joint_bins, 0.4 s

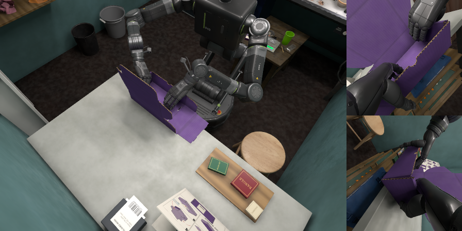R joints 76 40 -59 96 74 -56 -49, 617 -116 887, 59 -2 -81, 7 100 3, 4, tips 16 40 122, 21 58 123, 4 60 123, -13 60 120, -28 62 109. L joints 67 27 -51 107 38 -86 38, 560 67 869, 10 -2 -99, -94 34 -10, 91, tips 15 2 125, 21 -101 124, 3 -107 123, -13 -94 122, -27 -95 107. Torso joints 190. Base. Camera 1083 430 1804, -41 -29 -86, -61 80 2

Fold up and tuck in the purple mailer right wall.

125 128 129 123 135 133 111 0 128 126 130 128 128 129 128 126 128 129 126 128 128 125 128 128 128 128 129 128 128 128 208 128 127 128 128 128 128 128 128 128 128 128 128 128 128 128 128 128 128 128
